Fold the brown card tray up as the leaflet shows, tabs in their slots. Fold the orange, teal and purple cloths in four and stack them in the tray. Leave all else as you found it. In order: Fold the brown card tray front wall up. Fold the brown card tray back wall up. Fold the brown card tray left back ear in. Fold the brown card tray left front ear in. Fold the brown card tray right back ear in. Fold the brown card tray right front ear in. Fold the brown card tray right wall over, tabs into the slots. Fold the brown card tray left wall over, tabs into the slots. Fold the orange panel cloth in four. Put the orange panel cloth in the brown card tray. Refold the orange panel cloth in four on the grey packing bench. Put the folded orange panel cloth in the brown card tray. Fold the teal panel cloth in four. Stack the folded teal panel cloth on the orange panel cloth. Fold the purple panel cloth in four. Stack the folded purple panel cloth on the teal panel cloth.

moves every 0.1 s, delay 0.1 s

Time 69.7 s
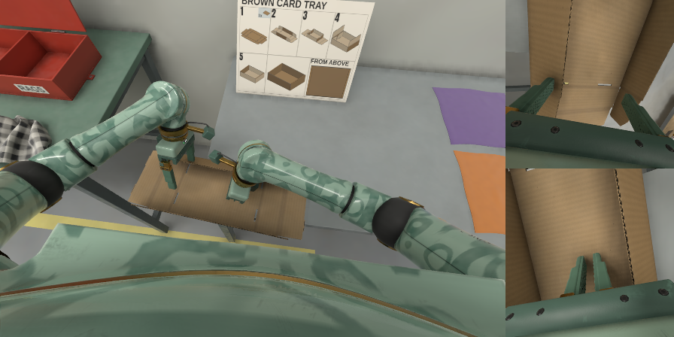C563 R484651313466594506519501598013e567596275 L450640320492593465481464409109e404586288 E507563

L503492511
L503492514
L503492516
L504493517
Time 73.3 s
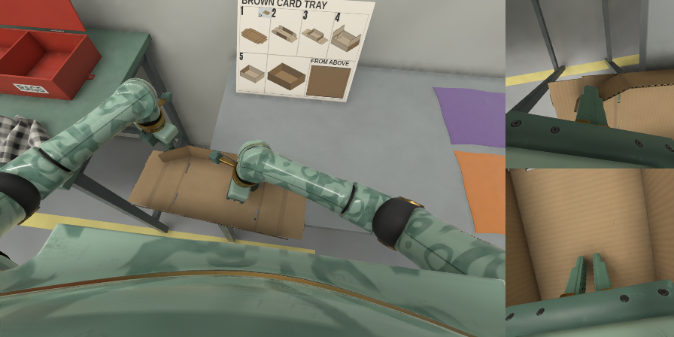C563 R485651313466594506519501598013e567596275 L436644341500600501588500453000e396585281 E507563

L512501485499486500500
L515501488499486499500
L518501492500488499500
L519500495500493500500
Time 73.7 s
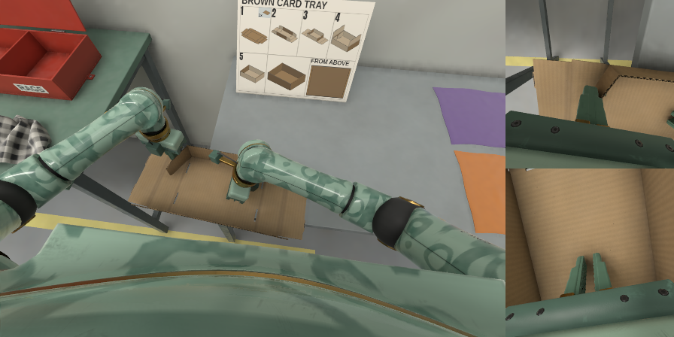C563 R485651313466594506519501598013e567596275 L441644334500600500596500472000e396586278 E507563

L519500498
L518500501
L517501503
L516501504
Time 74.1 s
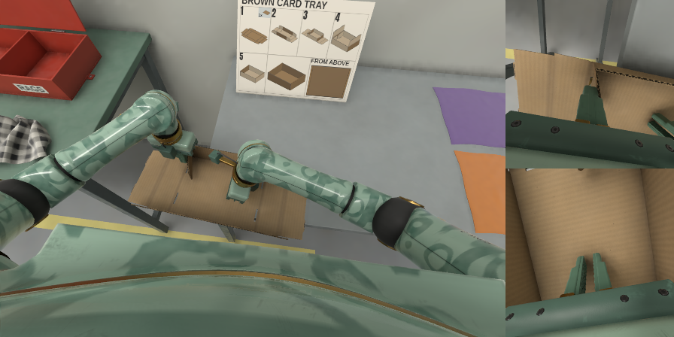C563 R485651313466594506519501598013e567596275 L449644333500600500598500479000e400588280 E507563

L514500505
L512500506
L510500505
L506500504
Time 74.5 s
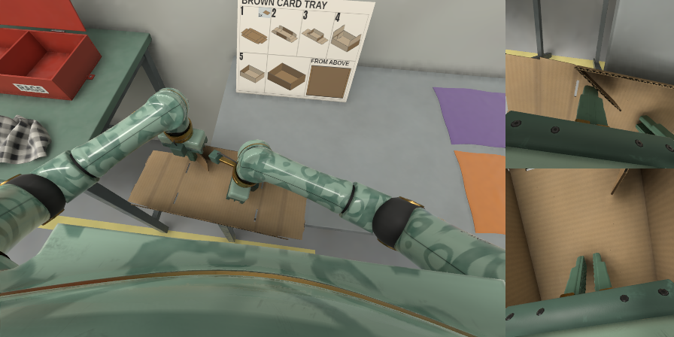C563 R485651313466594506519501598013e567596275 L455644334500600500598500478000e405590283 E507563

L504500504
hold
hold
hold
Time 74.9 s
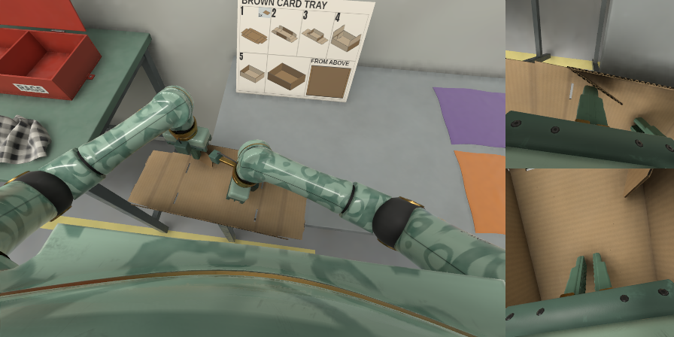C563 R485651313466594506519501598013e567596275 L457644336500600500598500478000e407590284 E507563

L495501497
L489501493
L485501492
L482500494
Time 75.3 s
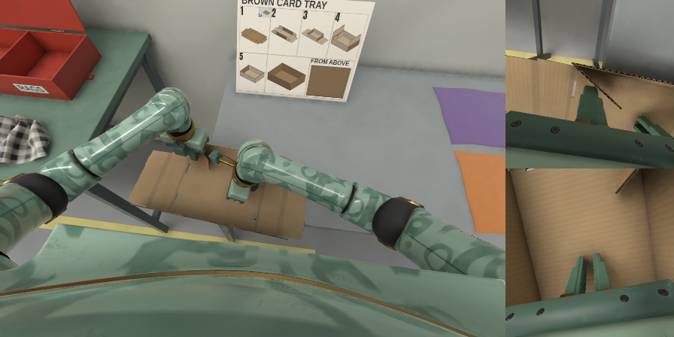C563 R484651313466594506519501598013e567596275 L455644334500600500598500478000e404589283 E507563

L482500497e488498490
L481501500
L481501502
L482500504
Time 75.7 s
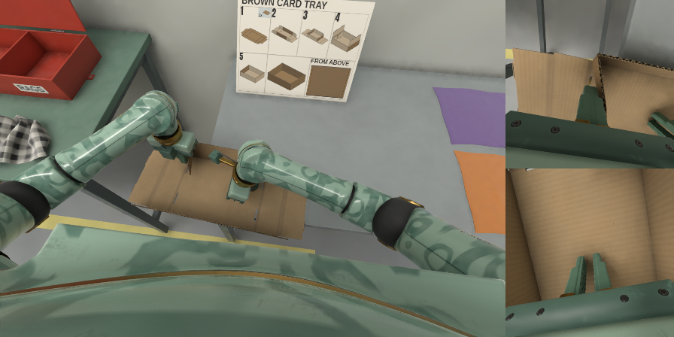C563 R484651313466594506519501598013e567596275 L447644332500600500598500478000e399588279 E507563

L480497498
L479494490
L480493484
L482493480
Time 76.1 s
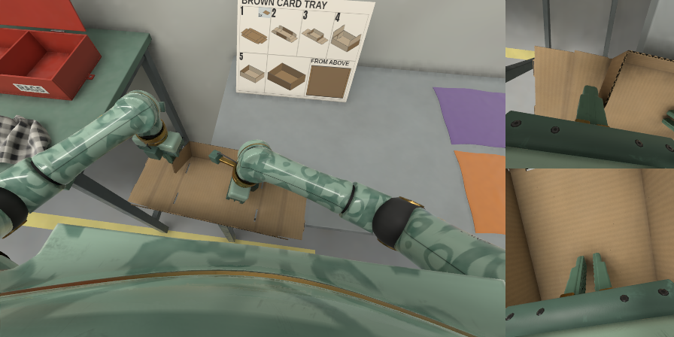C563 R484651313466594506519501598013e567596275 L439642330500600500598500478000e392585275 E507563

L483491476
L485490472
L486489468
L487489465
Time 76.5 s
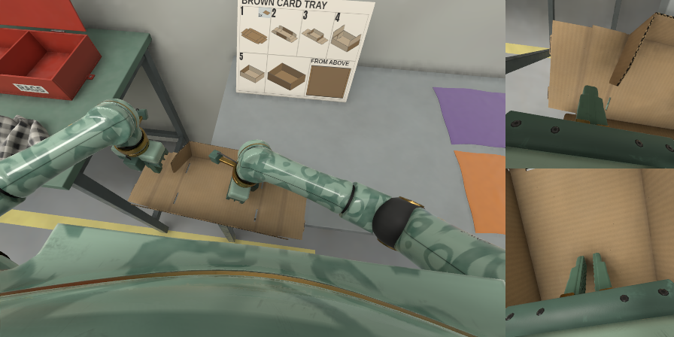C563 R485651313466594506519501598013e567596275 L431638320500600501598500478000e382578267 E507563

L488491465e478474479
L490495465
L492498465
L494500465
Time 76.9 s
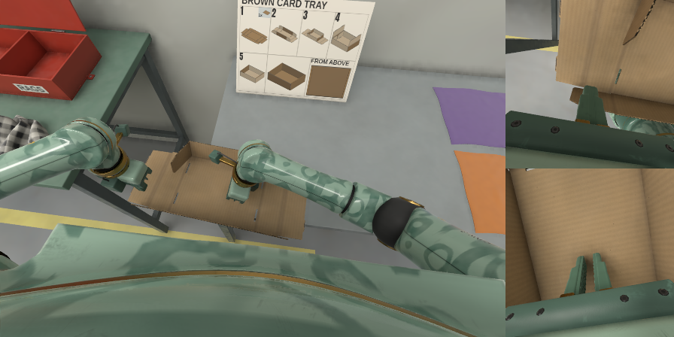C563 R485651313466594506519501598013e567596275 L426634304500600501598500478000e372566258 E507563

L496502469
L497504476
L498508486
L499513494
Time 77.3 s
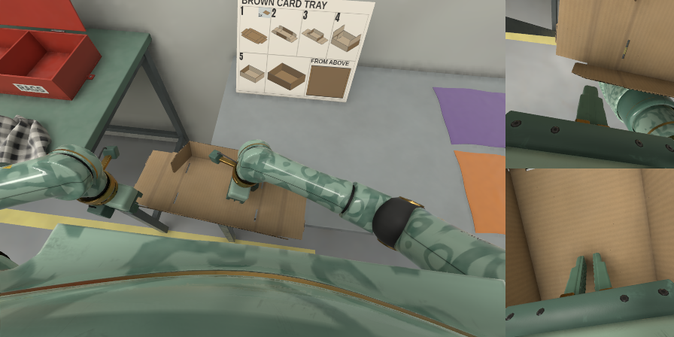C563 R484651313466594506519501598013e567596275 L424635290500600501598500478000e367555254 E507563

L500520497
L501523498
L501516500
hold
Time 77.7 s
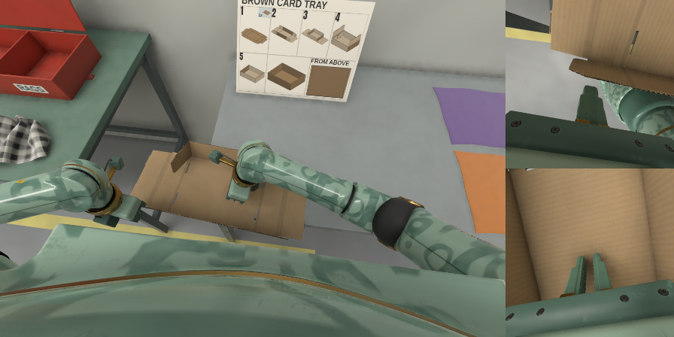C563 R485651313466594506519501598013e567596275 L424643288500600500598500478000e369560252 E507563

hold
hold
hold
L501500509
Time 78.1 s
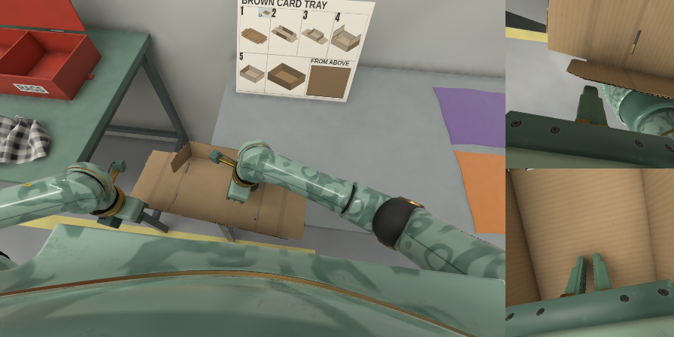C563 R485651313466594506519501598013e567596275 L425644288500600500598500478000e369561251 E507563

L502500516
L503500519
L503500519
L504500519
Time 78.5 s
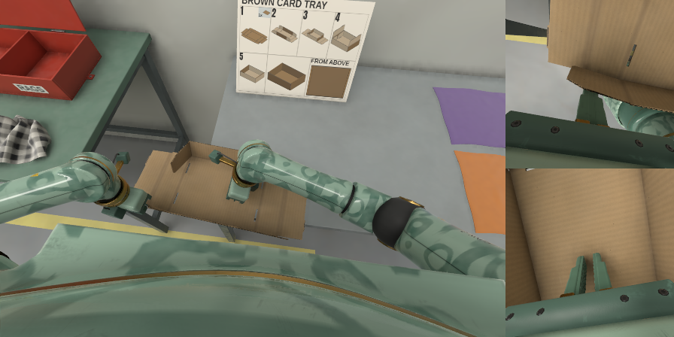C563 R485651313466594506519501598013e567596275 L426644294500600500598500478000e371565253 E507563

L506500519
L509500519
L511500517
L514500513
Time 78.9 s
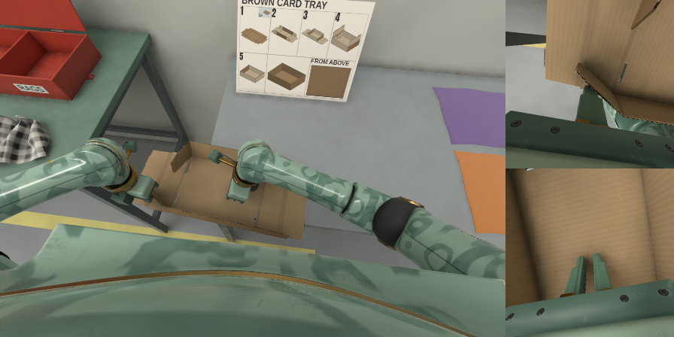C563 R485651313466594506519501598013e567596275 L429644302500600500598500478000e375571256 E507563

L516500510
L519500506
L521500502e514517504
L520500498
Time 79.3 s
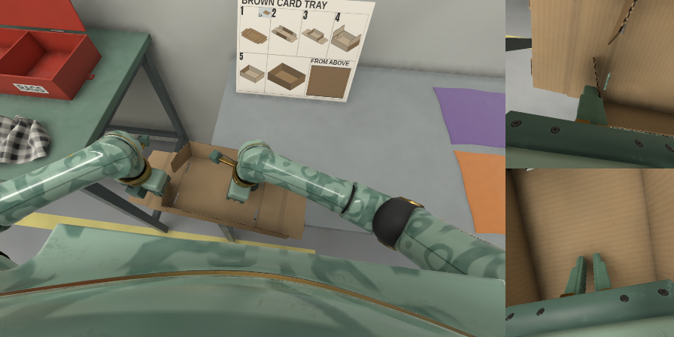C563 R485651313466594506519501598013e567596275 L436644305500600500598500478000e380578260 E507563

L518500495
L517500493
L515501492
L513500491
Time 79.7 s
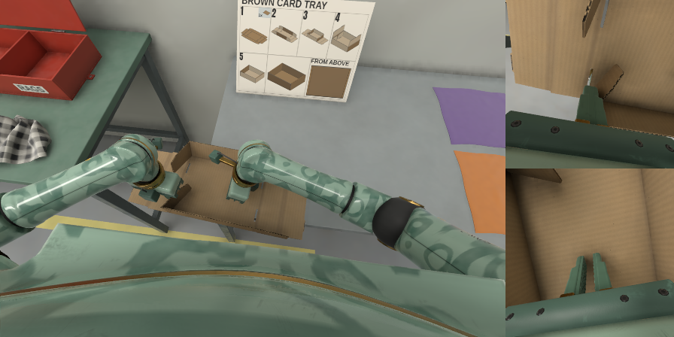C563 R485651313466594506519501598013e567596275 L444644303500600500598500478000e385584261 E507563

L511500491
L509500491
L507501492
L505501494
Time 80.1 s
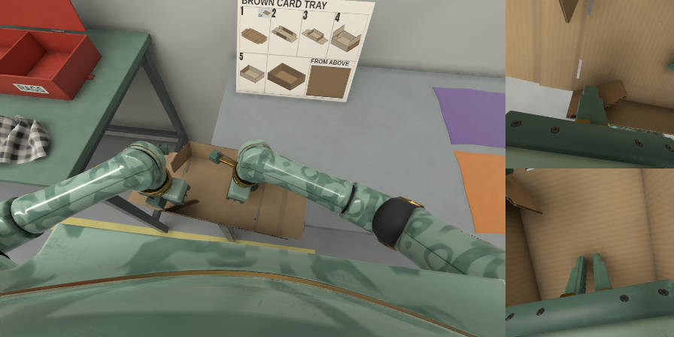C563 R485651313466594506519501598013e567596275 L448644299500600500598500478000e387586261 E507563

L504500495
L502500497500499499500
hold
L500500501
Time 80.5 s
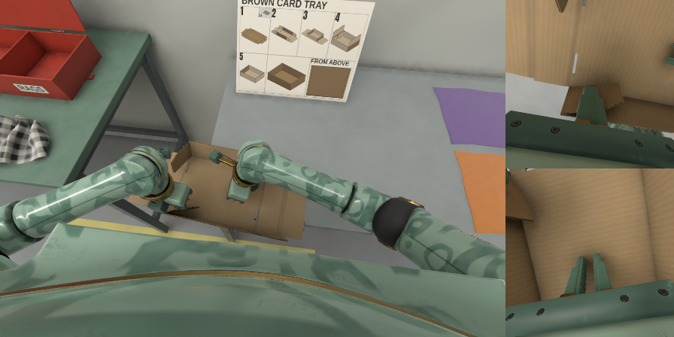C563 R484651313466594506519501598013e567596275 L450644297500600501598500479000e387587260 E507563

hold
hold
L497501506
L493501511499499500500
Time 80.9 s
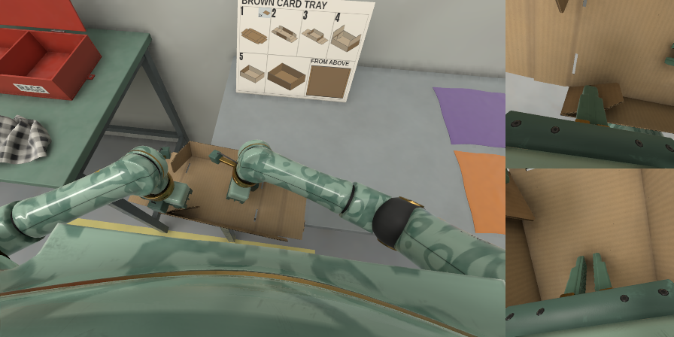C563 R485651313466594506519501598013e567596275 L449644297500600501598500479000e387587260 E507563

L489500514
L487500514
L485500512
R502510500 L484500509
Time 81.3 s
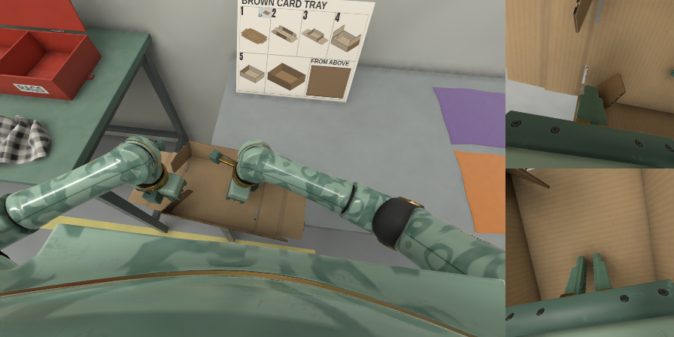C563 R485651313466594506519501598013e567596275 L445644303500600500598499480000e386585261 E507563

R502503500 L483501507
R503496500499501499497 L484499505500501500500
R506486501497507498500 L486489504501507499500
R509477502496512497495 L489480504501513498500
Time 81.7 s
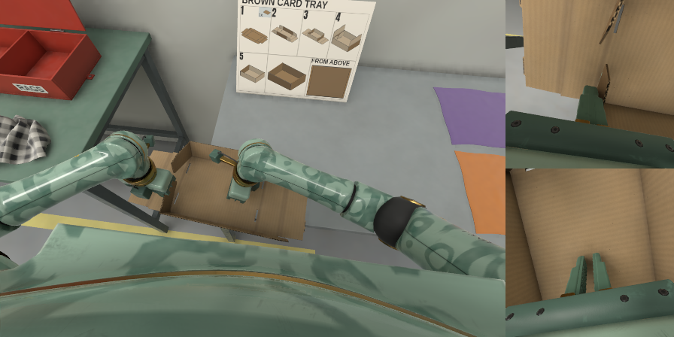C563 R486649313467594505521502598009e568596275 L437643305501600500598499478000e382580260 E507563

R513475503495514496500 L492478505500516498500
R518475505495515496495 L495480506500517497500e493488503
R521479507495515496500 L498486506500517497500
R521484507495515496500 L500491505500517497500
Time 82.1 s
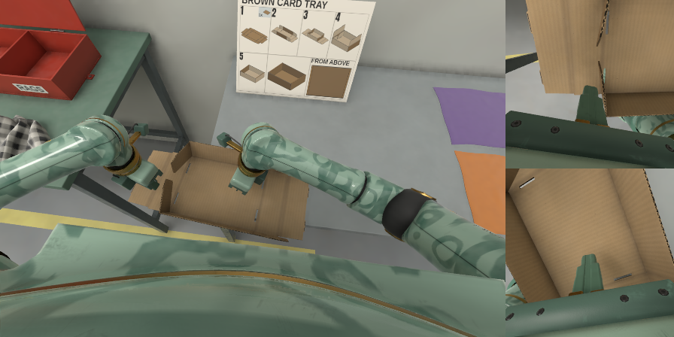C563 R492638314473596505541507591000e571593278 L434634307505600500589495455000e377573261 E507563

R520490509495515496500 L503495505500516497500
R519495510496514497500 L507498505501515497500
R520498513497514497500 L512500504502515496500
R522498515497515497500 L517500503502515496500
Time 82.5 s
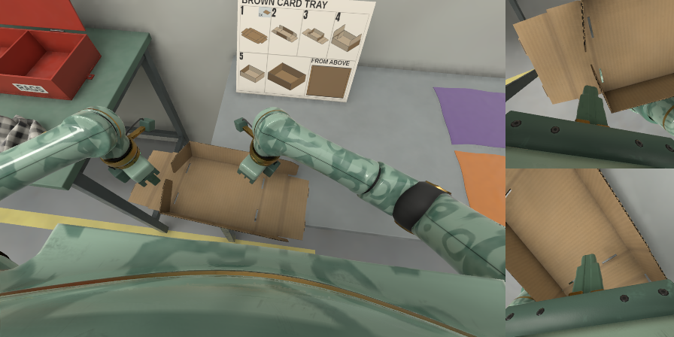C563 R501634319478598504560510579000e575591280 L436632310510599499575492435000e377572262 E507563

R522498517497515497500 L520500503501514497500
R523498518497514497500 L521500503501514497500
R522498518497514498500 L522501503502515496500
R522499518497515498500 L523501502502515496500
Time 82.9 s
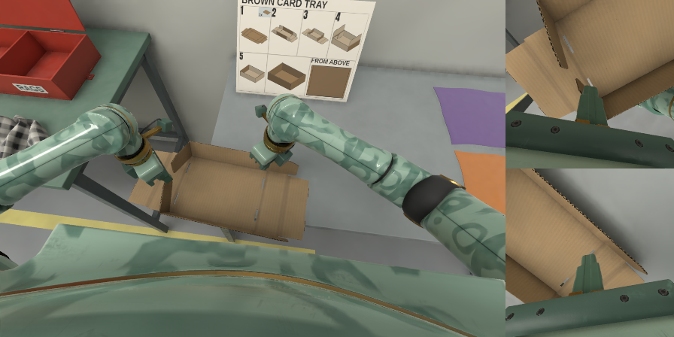C563 R510633326483598504577511563000e579588282 L445633311515599498558489419000e381577265 E507563

R521499518497515497500 L521500502501515496500
R520499517497514497500 L518500501501515496500
R518499515498514497500 L515502501502513496500e510510501
R516499513498514497500 L514503501503513496500e510511498
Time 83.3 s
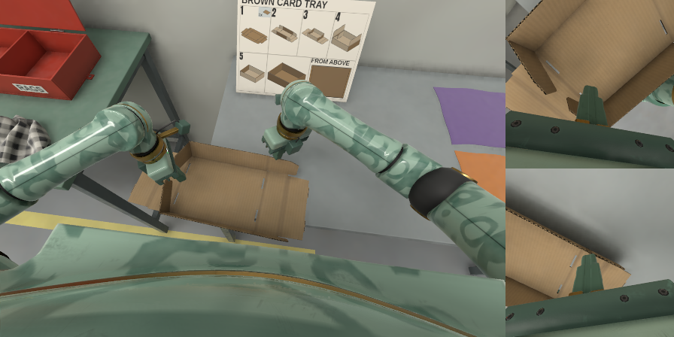C563 R519633334487599502589510544000e581585284 L454633312520598496538488408000e386581269 E507563

R513500509497514497500 L513505501504513496500
R510500506497514497500 L512508501504512497500
R508502504498514497500 L512510501503512497500
R507504502499514497500 L512512500503513496500
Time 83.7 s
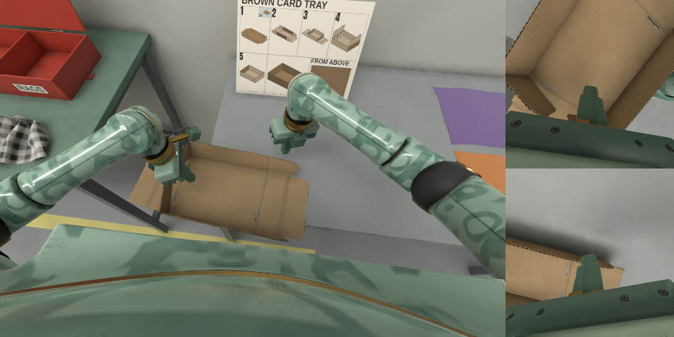C563 R525633338492600501597508523000e581583286 L459636313525597496519491402000e390586268 E507563

R507507501499514497500 L511514500503513496500
R506510501499514497500 L511514500503512496500
R504513500499514497500 L510516501504512497500
R504515500499514497500 L509517500504512497500
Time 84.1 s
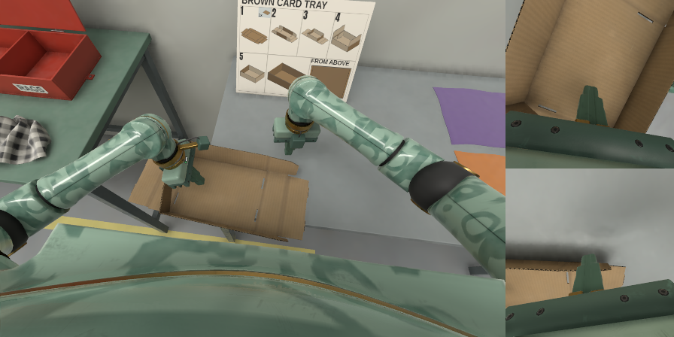C563 R527637339496600500600504502000e581583286 L464643313530595495499495400000e394590268 E507563

R504516500499514497500e493508496 L508518500503513496500
R502516499500513497500e492507496 L508517499503512496500
R501510499500508498500e495504497 L504511499502507498500
hold
